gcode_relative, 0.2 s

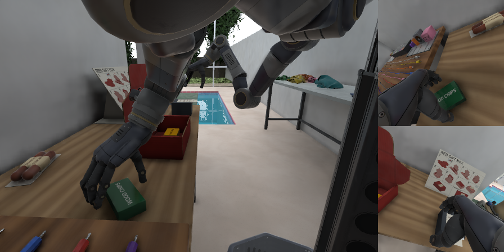R 520 -293 955, 3 22 -97, 97 23 9, 71, tips 15 4 124, 21 90 125, 4 89 125, -13 90 122, -27 90 109. L 390 353 821, 0 0 -100, -45 -89 0, 84, tips 15 3 125, 21 -96 125, 4 -96 126, -13 -97 121, -27 -97 106. Base. Camera 108 591 1064, 42 -85 -32, -90 -44 -1

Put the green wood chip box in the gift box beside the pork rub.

T1 G91 G1 X0.0 Y0.0 Z0.0 A0.0 B0.0 C0.0 S70.8
T2 G91 G1 X-0.2 Y-0.2 Z-5.6 A0.0 B0.0 C0.0 S82.0
T2 M100 (thumb) 0.0 -1.5 0.0
T2 M100 (index) 0.0 2.8 -0.1
T2 M100 (middle) 0.0 2.1 0.0
T2 M100 (ring) 0.0 2.6 0.0
